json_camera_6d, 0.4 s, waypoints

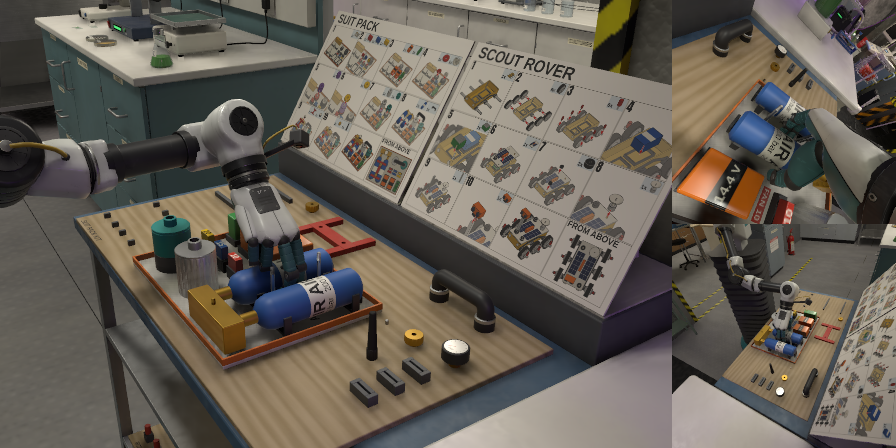R -85 75 1052, -3 89 46, 54 41 -73, 56, tips 15 11 125, 24 83 125, 7 80 125, -10 42 57, -22 41 52. Base. Camera 535, 0 -91 -42
{"arm": {"position": [-0.085, 0.075, 1.052], "rotation": [0.839, -0.227, 0.495, 0.544, 0.406, -0.735], "gripper": 0.056, "thumb": [0.015, 0.011, 0.125], "index": [0.024, 0.083, 0.125], "middle": [0.007, 0.080, 0.125], "ring": [-0.010, 0.042, 0.057], "little": [-0.022, 0.041, 0.052]}, "base": [0.000, 0.000, 0.000]}

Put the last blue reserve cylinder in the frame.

{"arm": {"position": [-0.084, 0.073, 1.051], "rotation": [0.839, -0.226, 0.495, 0.543, 0.407, -0.734], "gripper": 0.061, "thumb": [0.015, 0.009, 0.124], "index": [0.024, 0.084, 0.125], "middle": [0.006, 0.090, 0.125], "ring": [-0.010, 0.041, 0.064], "little": [-0.021, 0.040, 0.058]}, "base": [0.000, 0.000, 0.000]}
